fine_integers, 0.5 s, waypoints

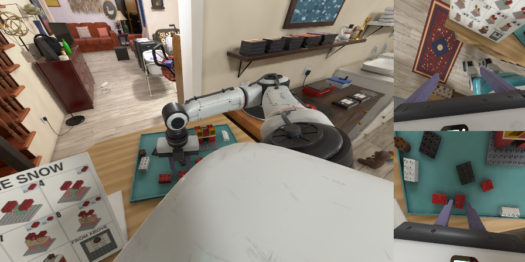R 325 -325 54, 0 0 -100, -82 -58 0, 40. L 269 259 382, 0 0 -100, 0 -100 0, 128. Base. Head -60 40. Camera 112 -74 534, 38 -66 -65, -87 -50 0
32480,-32530,5406,27869,-14441,-10,4031,26879,25855,38244,-31416,1,-2,12800,0,0,0,-10509,7013

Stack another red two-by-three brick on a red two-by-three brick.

32498,-32758,2678,27897,-14432,-2,4031,26849,25871,38201,-31416,-1,0,12800,-19,-1,0,-10492,7013
